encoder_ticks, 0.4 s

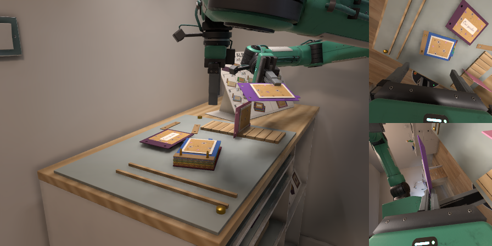R joints 77 26 -86 101 -32 64 8, 409 79 192, -69 65 -31, 24 -19 -95, 4. L joints 110 67 -103 122 99 -91 -97, 474 322 192, 1 0 -100, 48 -88 0, 110. Torso joints 639. Base. Camera 94 936 335, 59 -76 -29, -79 -61 0
2923,2346,1074,3196,1680,2778,2142,4,3298,2806,880,3437,3173,1018,947,110,639,0,0,2048

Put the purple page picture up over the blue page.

2824,2368,1124,3232,1747,2670,2115,0,3374,2709,922,3467,3286,987,1115,110,639,0,0,2048
